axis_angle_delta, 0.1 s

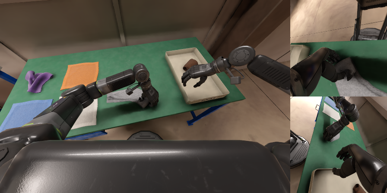R 378 -250 972, 0 1 -100, 23 97 1, 40, tips 15 19 125, 21 74 126, 4 74 125, -12 75 121, -28 76 110. L 339 -14 845, 15 19 -97, 60 76 25, 46, tips 15 -16 124, 21 -77 125, 4 -77 125, -13 -78 122, -28 -80 109. Base. Head 0 60. Camera 65 -2 1407, 48 0 -88, 0 -100 0

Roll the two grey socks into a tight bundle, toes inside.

right position: 0.0 0.0 0.0; gripper: 4.0; thumb: 0.0 0.0 0.0; index: 0.0 0.0 0.0; middle: 0.0 -0.1 0.0; little: 0.0 0.0 0.0
left position: 0.0 0.0 -0.3; gripper: 4.6; thumb: 0.0 -0.1 0.0; index: 0.0 0.0 0.0; ring: 0.0 0.0 0.0; little: 0.0 0.0 0.0
base: 0.0 0.0 0.0
